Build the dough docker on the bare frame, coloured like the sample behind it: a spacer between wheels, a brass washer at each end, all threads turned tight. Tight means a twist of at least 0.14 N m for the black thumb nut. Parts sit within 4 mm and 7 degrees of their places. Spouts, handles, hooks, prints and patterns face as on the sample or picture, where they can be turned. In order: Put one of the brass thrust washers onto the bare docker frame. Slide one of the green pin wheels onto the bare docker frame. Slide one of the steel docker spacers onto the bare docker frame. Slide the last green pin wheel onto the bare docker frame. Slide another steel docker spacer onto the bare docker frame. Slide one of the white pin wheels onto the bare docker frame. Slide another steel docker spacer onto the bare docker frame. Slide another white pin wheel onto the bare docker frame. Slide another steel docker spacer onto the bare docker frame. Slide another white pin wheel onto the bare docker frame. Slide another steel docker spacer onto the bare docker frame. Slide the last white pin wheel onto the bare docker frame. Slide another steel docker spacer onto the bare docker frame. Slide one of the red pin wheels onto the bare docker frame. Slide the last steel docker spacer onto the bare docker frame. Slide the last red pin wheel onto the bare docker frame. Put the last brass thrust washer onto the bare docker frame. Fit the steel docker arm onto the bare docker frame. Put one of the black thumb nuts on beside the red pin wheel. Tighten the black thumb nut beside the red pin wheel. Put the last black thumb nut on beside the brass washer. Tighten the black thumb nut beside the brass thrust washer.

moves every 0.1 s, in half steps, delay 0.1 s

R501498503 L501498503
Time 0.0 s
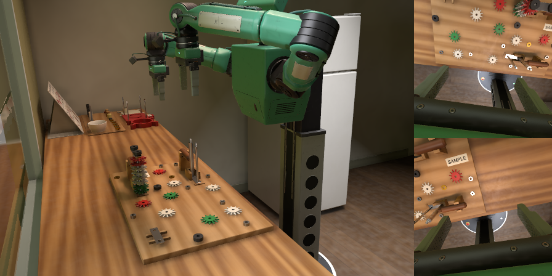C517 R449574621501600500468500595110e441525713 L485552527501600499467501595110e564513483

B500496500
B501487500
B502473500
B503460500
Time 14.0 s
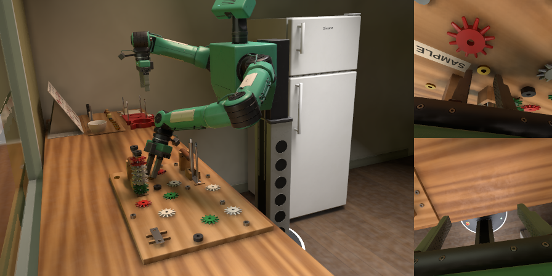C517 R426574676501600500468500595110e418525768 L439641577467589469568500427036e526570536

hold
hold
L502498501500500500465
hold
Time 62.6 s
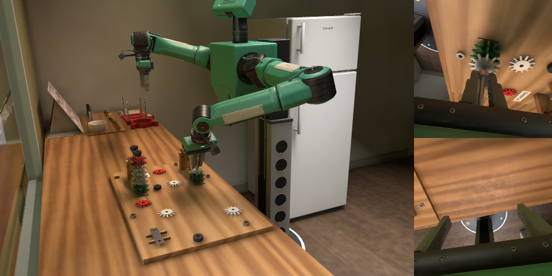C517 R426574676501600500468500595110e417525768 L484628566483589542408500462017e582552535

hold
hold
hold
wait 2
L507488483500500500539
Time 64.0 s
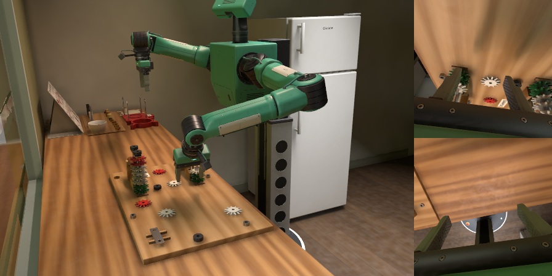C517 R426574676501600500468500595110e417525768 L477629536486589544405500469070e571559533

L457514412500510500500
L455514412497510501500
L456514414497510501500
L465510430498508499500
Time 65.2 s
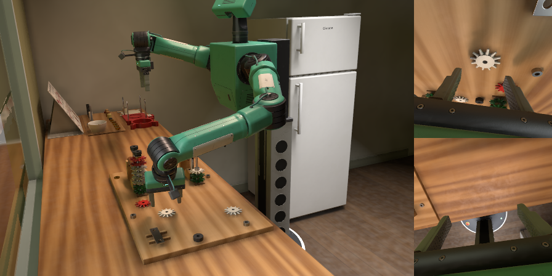C517 R426574676501600500468500595110e418525768 L462633508490589544402500479070e546570533

L499496502
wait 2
L501498503
hold
L501504503
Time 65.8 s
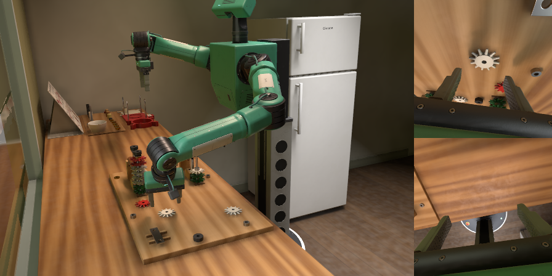C517 R426574676501600500468500595110e418525768 L462633508490589544402500479070e546570533

L501516503
L501524503
L501524503
L501520503
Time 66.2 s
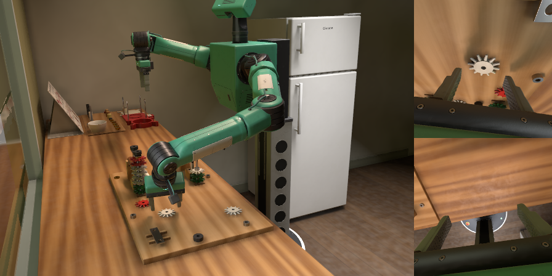C517 R426574676501600500468500595110e418525768 L462638508490589544402500479070e545572533

L501520503
L501514503
L503506503
hold
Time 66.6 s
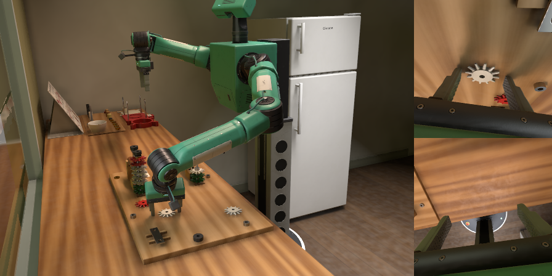C517 R426574676501600500468500595110e418525768 L462641508490589544402500479070e544573533

hold
L501498503501500498460
L501498503501500498460
L501498503500500500460
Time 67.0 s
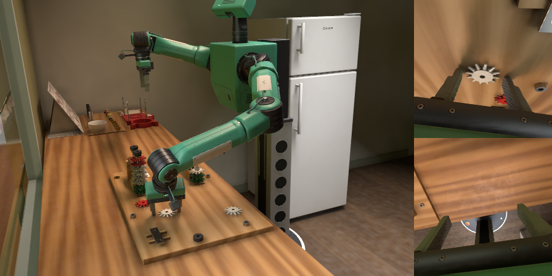C517 R426574676501600500468500595110e418525768 L462641508491589545402500479055e544573534

L503498503500500500490
L503498503500500500490
L501498503500500500490
hold
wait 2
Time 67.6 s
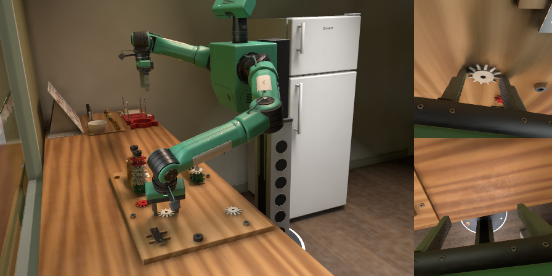C517 R426574676501600500468500595110e417525768 L462641508490589545402500479055e544573533

hold
L503476508498500499500
L506454517
L514434540500496500500
L524428565500494500500
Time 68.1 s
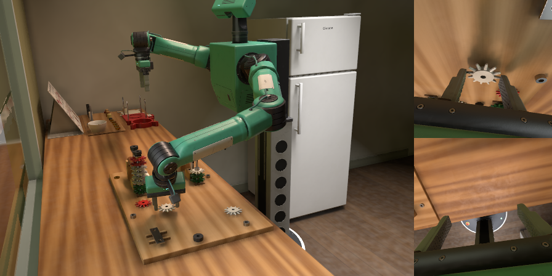C517 R425574676501600500468500595110e418525768 L463634512490589544402500478055e549570532

L529426578500492500500
L532428583500492500500
L529432584502494501500
L529432584502494501500
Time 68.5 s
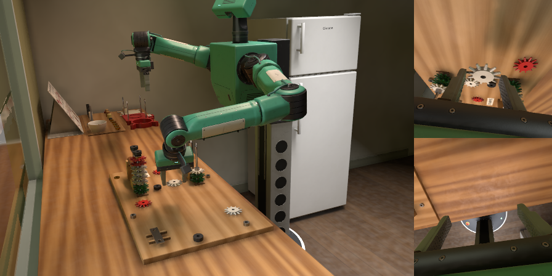C517 R426574676501600500468500595110e418525768 L469620528488590543404500473055e565561532

L529432584502492501500
L530432583501492498500
L531434585501492498500
L531440590500492500500
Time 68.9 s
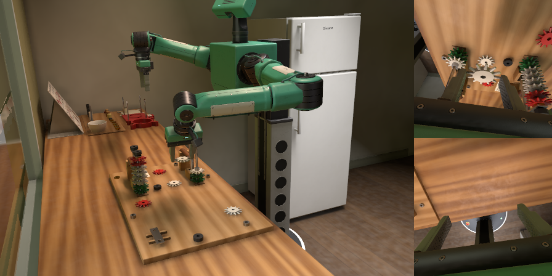C517 R426574676501600500468500595110e417525768 L476606545486589542405500468055e576555533

L534456595502492501500
L534472595502492501500
L529490580500492500500
L522500560500494500500
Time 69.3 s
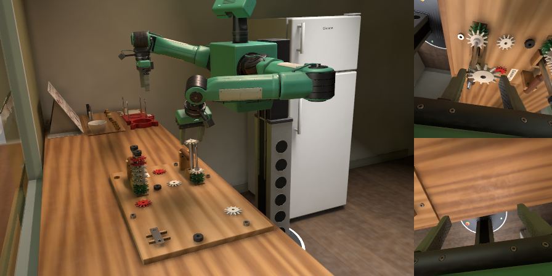C517 R426574676501600500468500595110e417525768 L483600563483589541407500462055e585549536

L511502532
L504500512
hold
hold
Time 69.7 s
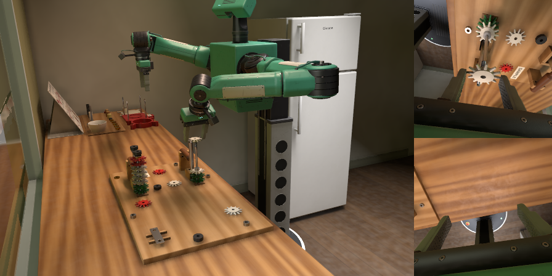C517 R426574676501600500468500595110e417525768 L484601567482589542408500461055e586548536

L504504501
L506512502
L504522501
L502532501
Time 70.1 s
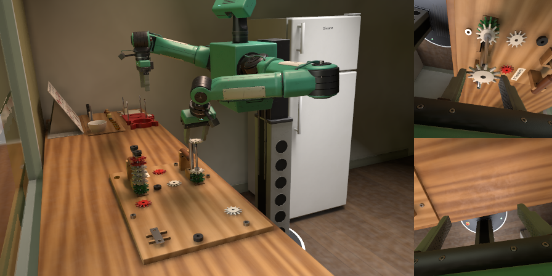C517 R426574676501600500468500595110e417525768 L484604567482589542408500461055e586548536

L501550503
L501568503
L503594503
L497588501
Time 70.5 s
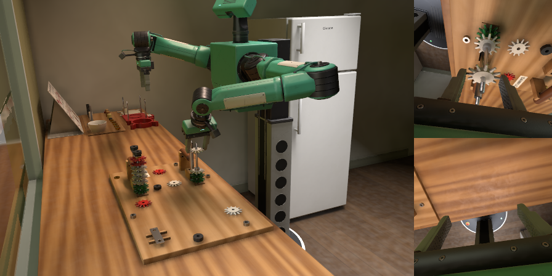C517 R426574677501600500468500595110e417525768 L484617567483589542408500461055e584550536

L499558502
L503534503500500500515
L503514503
L503504503
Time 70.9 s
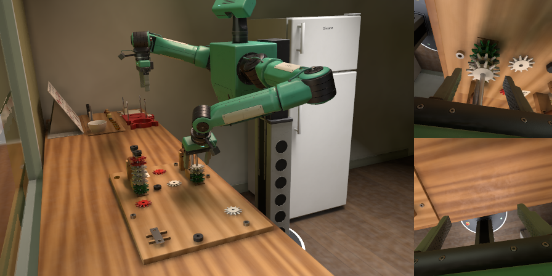C517 R426574676501600500468500595110e417525768 L484626566483589542408500461070e583552535

hold
hold
hold
hold
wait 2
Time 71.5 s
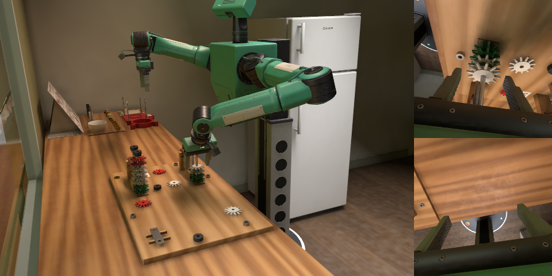C517 R426574676501600500468500595110e417525768 L484627566483589542408500461070e583552535

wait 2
L510488485
L521480463499500502461
L533480438
L542488420
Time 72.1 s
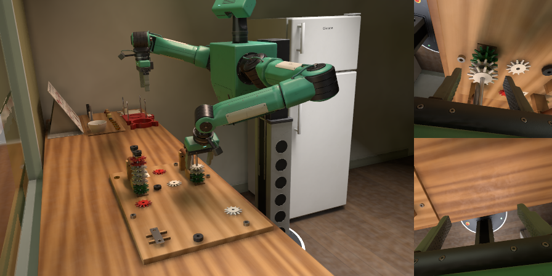C517 R426574676501600500468500595110e417525768 L488624559482589542408500461049e587548537

L546500411e522486509
L548508409e520496508
L548512409500500500500e512494507
L548512409e507496503
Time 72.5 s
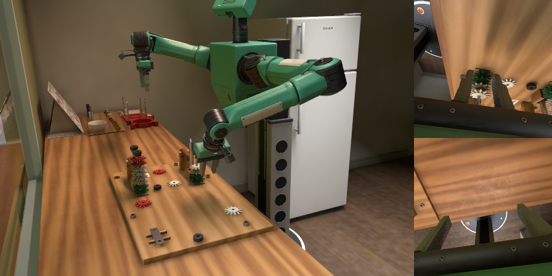C517 R426574676501600500468500595110e417525768 L497625539482589542408499461031e592545539

L548512411
L548510409
L550514410
L548512409500500500500
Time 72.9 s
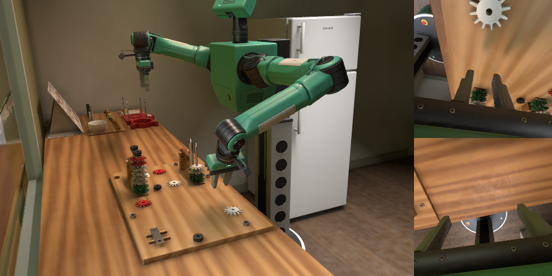C517 R426574676501600500468500595110e417525768 L507628520482589542408500461031e592545539

L548512411
L548512411
L548512411
L546510415
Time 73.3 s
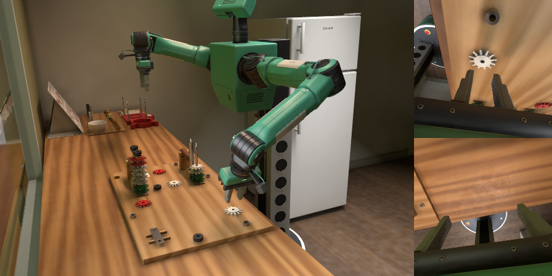C517 R426574676501600500468500595110e417525768 L516631500482589542408500461031e588548537

L538508431
L525506452
L513502477
hold
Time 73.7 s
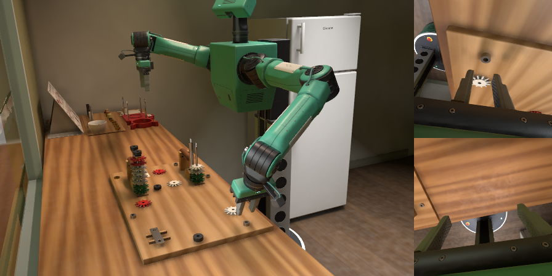C517 R426574676501600500468500595110e417525769 L522633488483589542408500461031e584551536

L501498503
hold
hold
L500510500
L500522500
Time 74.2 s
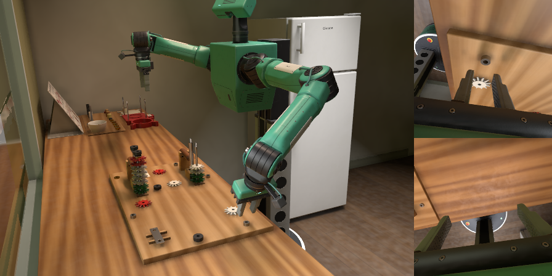C517 R426574676501600500468500595110e417525768 L522633488483589542408500461031e583552535

L501526503
L501524503
L501520503
L501518503
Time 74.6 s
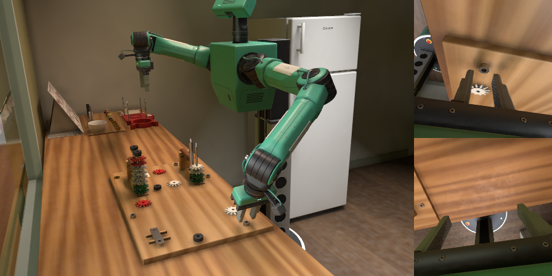C517 R426574676501600500468500595110e417525768 L522639488483589542408500462031e581554535

L501510503
hold
hold
L503496503500500500469
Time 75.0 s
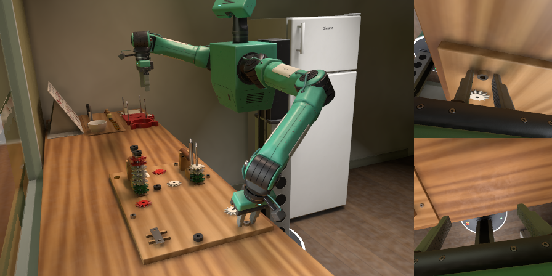C517 R426574676501600500468500595110e417525768 L522641488483589542408500462031e581554535

hold
hold
hold
hold
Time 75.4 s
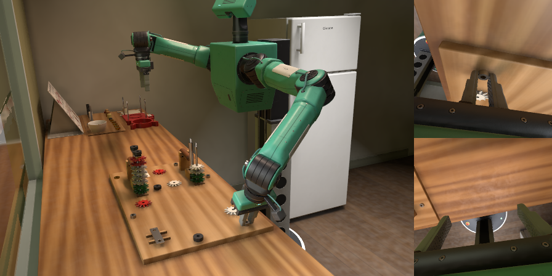C517 R426574676501600500468500595110e417525769 L522641488483589542408500462017e581554535

hold
L497478507
L493456517
L481444544
L469444569
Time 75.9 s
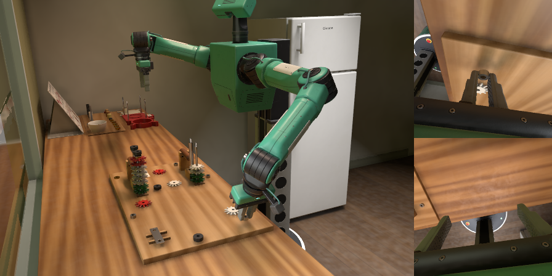C517 R426574676501600500468500595110e417525768 L520635492483589542408500461017e585551536

L461446583
L458448586
L457452588e527484513
L458452586e522490511
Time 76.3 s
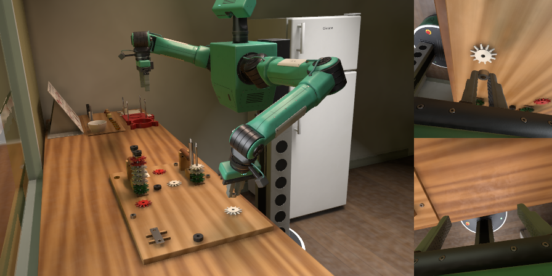C517 R426574676501600500468500595110e417525768 L512624510483589541408500461017e592545539

L458452586e518492509
L458452586500500500500e512492507
L457452588e506500502
L459450589
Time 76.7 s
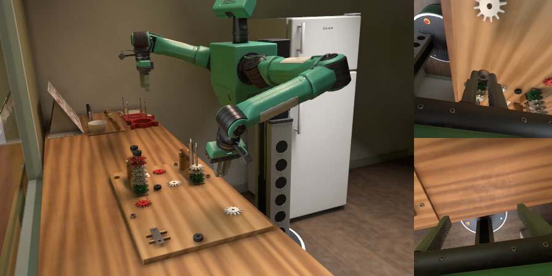C517 R426574676501600500468500595110e417525768 L503615528483589541408500461017e595543541

L458450586
L459454587
L457454588
L457456588500500500500
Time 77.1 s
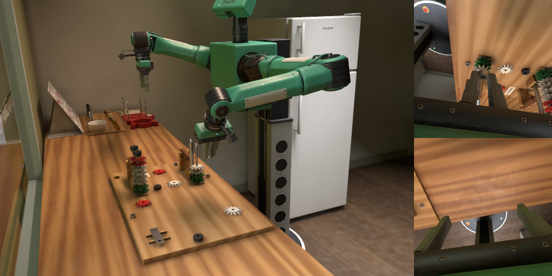C517 R426574676501600500468500595110e417525768 L494605546482589542408500461017e594544540

L456464590
L457474588
L464488574
L474498554
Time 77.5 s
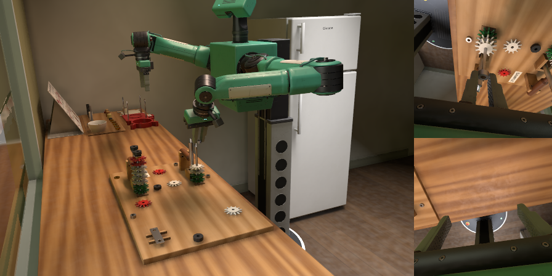C517 R426574676501600500468500595110e417525768 L486600563483589542408500461017e588547537

L488502530
hold
L501498503
hold
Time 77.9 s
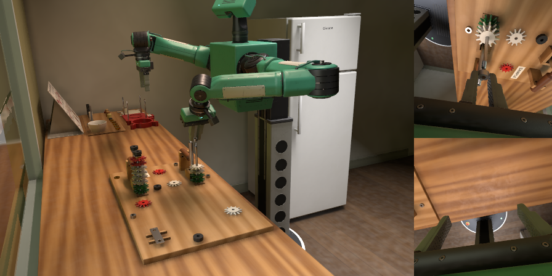C517 R426574676501600500468500595110e417525768 L484601567482589542408500461017e586548536

hold
hold
L504504501
L504512500
L504520501
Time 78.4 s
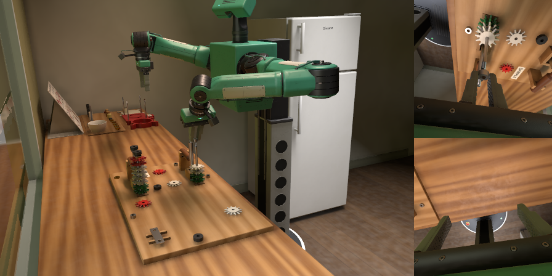C517 R426574676501600500468500595110e417525768 L484602566482589542408500461017e586548537

L503526503
L501546503
L501564503
L501574503
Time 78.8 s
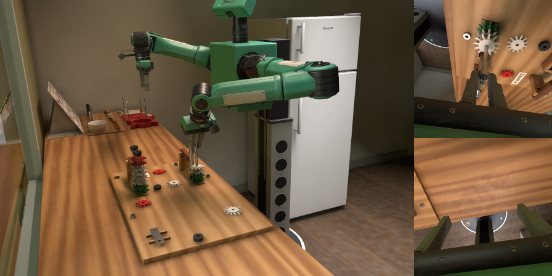C517 R426574676501600500468500595110e417525768 L484612566483589542408500461017e585549536

L502570501
L501554503
L501534503497500501514
L501516503
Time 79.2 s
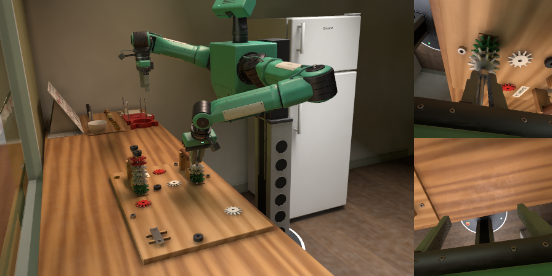C517 R426574676501600500468500595110e417525768 L484624566482589542408500461020e583551535

L501504503500500500500
hold
hold
hold
L509488482500500500539
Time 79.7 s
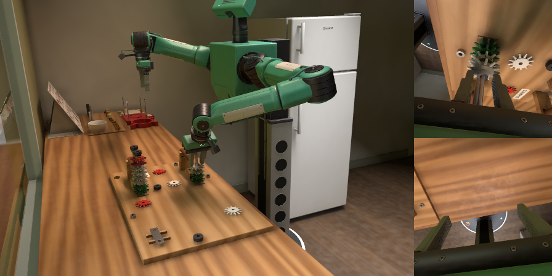C517 R426574676501600500468500595110e417525768 L484624566482589542408500461031e583551535

L511482461498502499500
L489488440496512499500
L462502433496524499500
L442514445494532498500
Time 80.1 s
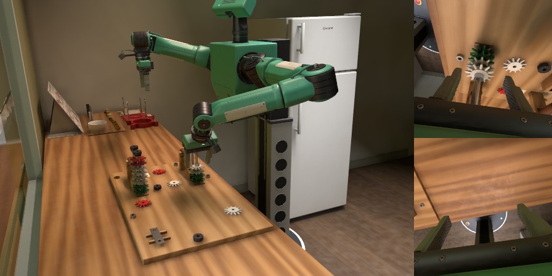C517 R426574677501600500468500595110e417525768 L483622557485590542406500467070e579554534

L435522468492536499500
L439526496492536499500
L450526517492536499500e421544493
L459526538491536501500e431534496
